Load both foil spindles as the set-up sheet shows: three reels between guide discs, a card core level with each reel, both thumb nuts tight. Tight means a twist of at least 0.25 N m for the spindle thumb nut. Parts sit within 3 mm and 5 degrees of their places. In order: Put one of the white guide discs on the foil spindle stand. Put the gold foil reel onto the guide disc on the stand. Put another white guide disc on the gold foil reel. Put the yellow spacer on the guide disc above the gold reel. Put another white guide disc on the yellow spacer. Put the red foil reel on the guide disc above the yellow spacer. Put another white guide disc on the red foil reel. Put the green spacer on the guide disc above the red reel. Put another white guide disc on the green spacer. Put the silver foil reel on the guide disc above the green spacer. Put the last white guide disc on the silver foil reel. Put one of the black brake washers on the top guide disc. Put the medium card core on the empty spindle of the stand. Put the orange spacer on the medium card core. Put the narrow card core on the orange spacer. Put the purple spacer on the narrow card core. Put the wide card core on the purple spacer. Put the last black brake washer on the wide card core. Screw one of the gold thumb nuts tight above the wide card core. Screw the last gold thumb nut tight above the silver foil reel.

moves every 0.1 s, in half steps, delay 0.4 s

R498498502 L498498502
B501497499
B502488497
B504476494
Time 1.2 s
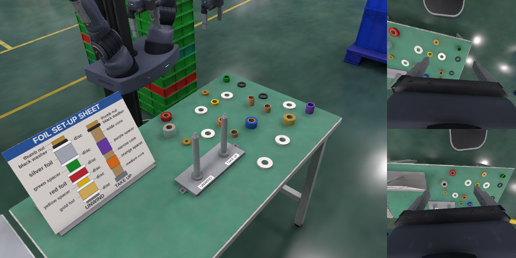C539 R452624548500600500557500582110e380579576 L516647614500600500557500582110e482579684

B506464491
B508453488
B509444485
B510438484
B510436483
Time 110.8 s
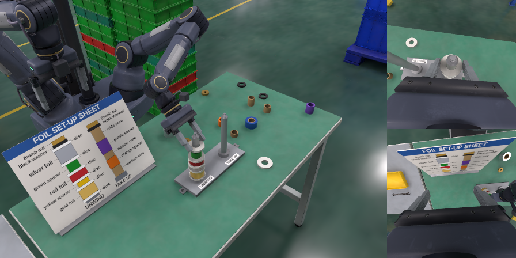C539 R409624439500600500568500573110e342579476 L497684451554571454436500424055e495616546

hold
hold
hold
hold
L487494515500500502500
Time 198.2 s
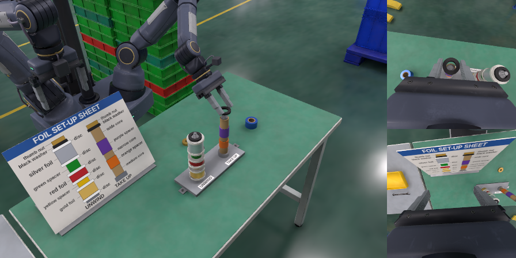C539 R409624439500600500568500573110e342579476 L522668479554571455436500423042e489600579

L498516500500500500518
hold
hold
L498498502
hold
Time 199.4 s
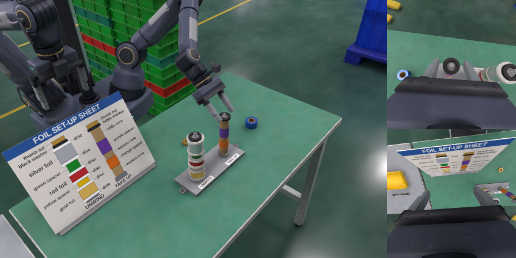C539 R409624439500600500568500573110e342579476 L522674479554571454435500424060e491603578

L468522603511482515500e455468550
L474530611514480519500e455472550
L480534610514480521500
L482538612512478523500
L482540610512478523500
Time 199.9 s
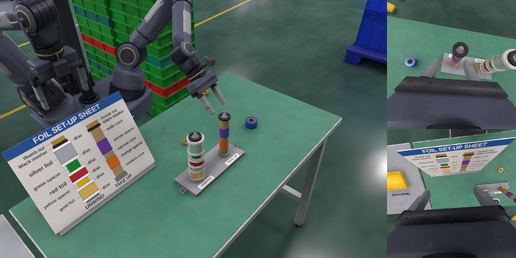C539 R409624439500600500568500573110e342579476 L516675493553576462441500419060e484596584

L486540608510480521500
L488540610510480521500
L488540608510480521500
L488542606508480521500
L490542605506480522500
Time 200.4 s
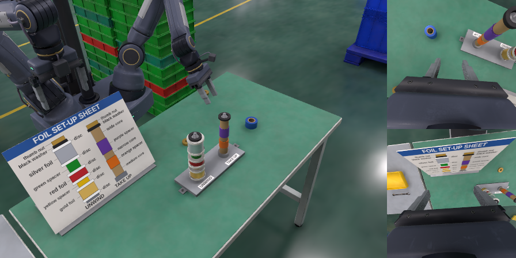C539 R409624439500600500568500573110e342579476 L511685522542588480457500410053e471589596

L488542608506480522500
L488540610506478522500e490504521
L490540605504478522500
L492540603504480520500
L489540601504480520500
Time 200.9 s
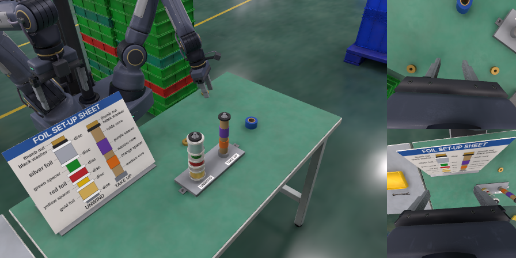C539 R409624439500600500568500573110e342579476 L509696550527596492474499403053e461585600

L489540599502480518500
L490540589502482516500
L493534573501484512500
L495528549501490510500
L494520527501494506500
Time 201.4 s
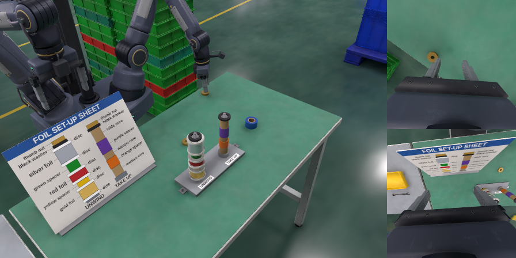C539 R409624439500600500568500573110e342579476 L507707577509600499493500400053e461588607

L497512512
L499504506
hold
hold
hold
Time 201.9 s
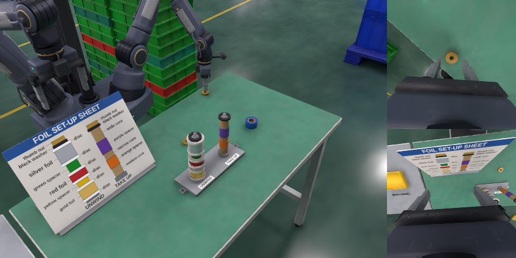C539 R409623439500600500568500573110e342579476 L505715591500600499504499400053e464594614

hold
L498498498
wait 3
L498516496
L495534492
L495542494
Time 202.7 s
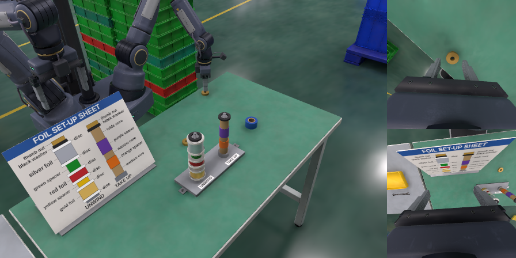C539 R409624439500600500568500573110e342579476 L505715591500600500504500400053e464594614

L498534498
L500520500
hold
L498498500
L498498500500498500476
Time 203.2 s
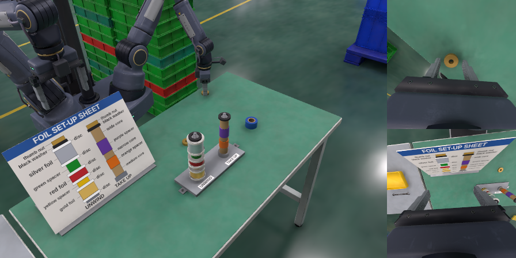C539 R409624439500600500568500573110e342579476 L505722590500600500504500400053e469598616

L498498500
hold
hold
hold
hold
L498496498
